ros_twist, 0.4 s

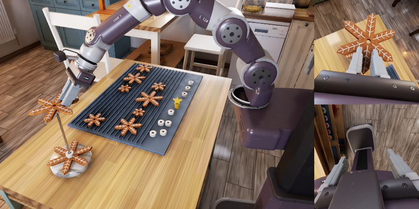R 255 -111 274, 0 0 -100, 0 -100 0, 94. L -44 781 258, -39 48 -79, 77 64 1, 22. Base. Camera -619 405 693, 80 11 -59, 14 -99 1

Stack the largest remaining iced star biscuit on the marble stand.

right_twist: {linear: {x: 0.000, y: 0.000, z: 0.000}, angular: {x: 0.00, y: 0.00, z: 0.00}}
right_gripper: {position: 0.094}
left_twist: {linear: {x: -0.037, y: -0.019, z: -0.021}, angular: {x: 0.00, y: 0.00, z: 0.00}}
left_gripper: {position: 0.019}
cmd_vel: {linear: {x: 0.000, y: 0.000}, angular: {z: 0.000}}
